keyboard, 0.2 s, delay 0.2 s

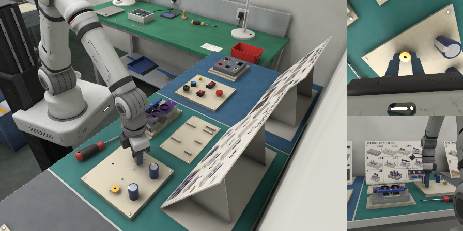R -101 635 531, 0 100 0, 48 0 -88, 24. Camera 671, 2 65 76, 100 -3 0

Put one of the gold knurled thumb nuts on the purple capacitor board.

> d1 r19 w1 x7
